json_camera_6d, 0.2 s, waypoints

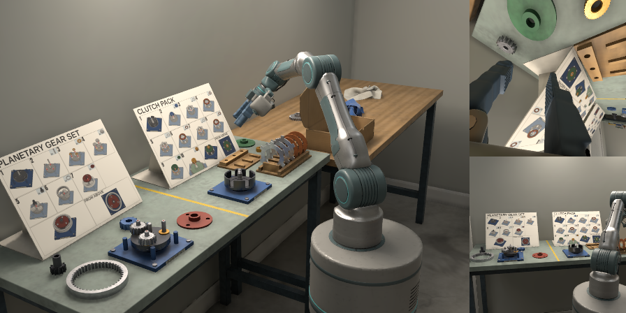R 16 -134 2333, -62 76 22, 12 36 -93, 60. Base. Camera 838, -2 -93 -36
{"arm": {"position": [0.016, -0.134, 2.333], "rotation": [0.779, 0.544, 0.311, 0.119, 0.359, -0.926], "gripper": 0.060}, "base": [0.000, 0.000, 0.000]}

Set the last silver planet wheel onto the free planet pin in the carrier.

{"arm": {"position": [-0.010, -0.134, 2.383], "rotation": [0.804, 0.526, 0.277, 0.081, 0.364, -0.928], "gripper": 0.060}, "base": [0.000, -0.001, 0.000]}
